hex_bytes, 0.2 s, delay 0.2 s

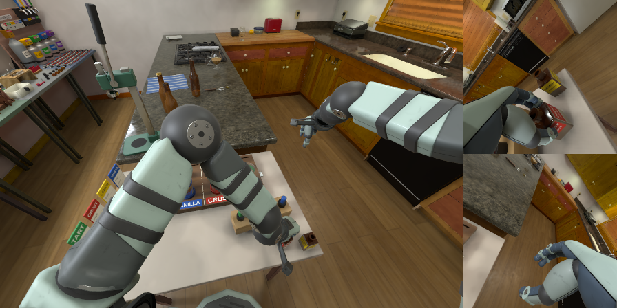R 257 390 457, -1 100 0, 22 0 98, 46, tips 12 10 104, 20 68 106, 6 68 106, -9 34 55. L 174 588 193, 0 100 0, -86 0 -51, 31, tips 12 -18 104, 20 -61 105, 5 -62 105, -8 -34 50. Base. Camera 641, 0 71 70, 100 0 0

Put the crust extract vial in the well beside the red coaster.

8008008008008008006EB800800800800800800800800800800800800802800728800800800CAB8008008008008008008008008008007F97EE800800800
